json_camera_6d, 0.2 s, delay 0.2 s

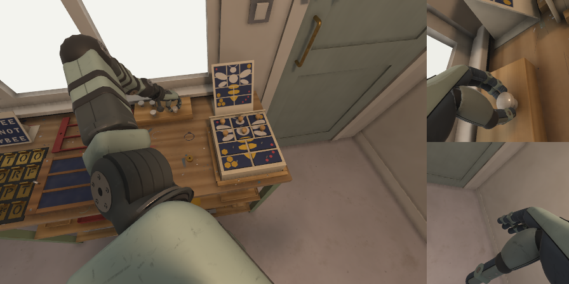R 520 247 266, 0 52 85, 73 -58 36, 81, tips 13 -10 103, 18 89 104, 3 90 105, -11 90 102. L -184 -162 860, -2 52 86, -73 58 -36, 23, tips 13 -22 104, 20 -57 105, 6 -57 106, -8 -35 48. Base. Head 47 58. Camera 715, 0 -52 -85
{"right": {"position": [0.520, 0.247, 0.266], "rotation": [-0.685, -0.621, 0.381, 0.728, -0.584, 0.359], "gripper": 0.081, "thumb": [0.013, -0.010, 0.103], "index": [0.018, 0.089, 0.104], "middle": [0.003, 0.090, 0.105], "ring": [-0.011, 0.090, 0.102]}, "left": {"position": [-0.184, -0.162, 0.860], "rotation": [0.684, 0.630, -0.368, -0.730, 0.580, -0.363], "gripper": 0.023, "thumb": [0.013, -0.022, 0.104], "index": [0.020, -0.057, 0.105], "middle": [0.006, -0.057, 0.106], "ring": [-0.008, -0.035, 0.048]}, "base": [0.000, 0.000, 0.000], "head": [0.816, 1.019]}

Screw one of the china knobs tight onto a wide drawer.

{"right": {"position": [0.520, 0.247, 0.266], "rotation": [-0.685, -0.621, 0.380, 0.728, -0.584, 0.358], "gripper": 0.081, "thumb": [0.013, -0.010, 0.103], "index": [0.018, 0.089, 0.104], "middle": [0.003, 0.090, 0.105], "ring": [-0.011, 0.090, 0.102]}, "left": {"position": [-0.184, -0.181, 0.828], "rotation": [0.709, 0.609, -0.357, -0.705, 0.600, -0.378], "gripper": 0.008, "thumb": [0.013, -0.029, 0.103], "index": [0.019, -0.053, 0.104], "middle": [0.006, -0.053, 0.104], "ring": [-0.008, -0.036, 0.047]}, "base": [0.000, 0.000, 0.000], "head": [0.814, 1.018]}
